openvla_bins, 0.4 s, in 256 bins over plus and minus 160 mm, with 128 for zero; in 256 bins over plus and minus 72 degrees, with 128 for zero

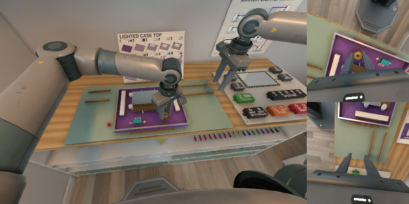R 318 -89 589, 0 63 77, -10 -77 63, 50. L 58 63 603, 0 64 77, -81 45 -37, 33. Base. Camera 572, 0 -63 -77

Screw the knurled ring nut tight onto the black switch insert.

128 128 128 128 128 128 101 128 139 139 128 128 128 46 128 128 128
